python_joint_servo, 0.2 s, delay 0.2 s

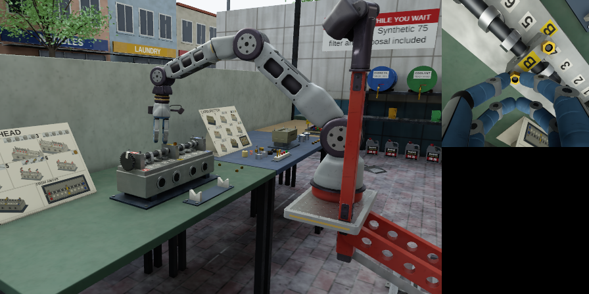R joints -9 42 70 2 64 -128, 969 113 199, 4 4 -100, -72 69 0, 9, tips 18 -12 147, 18 12 146, -18 7 144, -18 -7 144. Torso joints 391. Base. Camera 57 1088 441, 53 -83 -20, -84 -54 2
arm.servo_j([-0.151, 0.739, 1.229, 0.041, 1.125, -2.242])
arm.gripper.move(0.009)
arm.move_thumb(0.018, -0.012, 0.147)
arm.move_index(0.018, 0.012, 0.146)
arm.move_middle(-0.018, 0.007, 0.144)
arm.move_ring(-0.018, -0.007, 0.144)
torso.move(0.391)
base.move(0.000, 0.000, 0.000)

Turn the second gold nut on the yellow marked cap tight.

arm.servo_j([-0.149, 0.738, 1.230, -0.006, 1.112, -1.496])
arm.gripper.move(0.000)
arm.move_thumb(0.019, -0.004, 0.143)
arm.move_index(0.018, 0.001, 0.142)
arm.move_middle(-0.018, 0.003, 0.142)
arm.move_ring(-0.018, -0.002, 0.142)
